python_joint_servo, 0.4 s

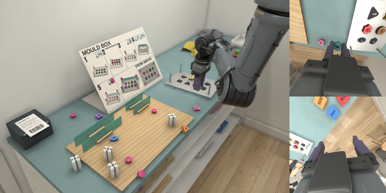R joints 36 -4 -7 66 3 -102 5, 619 -169 197, 0 0 -100, 0 -100 0, 94. L joints 3 7 -19 96 49 -100 9, 421 229 81, -1 0 -100, 64 -76 -1, 27. Torso joints 651. Base. Camera -431 673 655, 81 -18 -57, -21 -98 1
right.servo_j([0.625, -0.075, -0.123, 1.161, 0.050, -1.789, 0.095])
right.gripper.move(0.094)
left.servo_j([0.046, 0.123, -0.323, 1.671, 0.862, -1.741, 0.164])
left.gripper.move(0.027)
torso.move(0.651)
base.move(0.000, 0.000, 0.000)

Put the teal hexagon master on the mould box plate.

right.servo_j([0.624, -0.075, -0.122, 1.161, 0.049, -1.790, 0.095])
left.servo_j([0.309, -0.064, -0.370, 1.303, 0.850, -1.641, 0.324])
left.gripper.move(0.000)
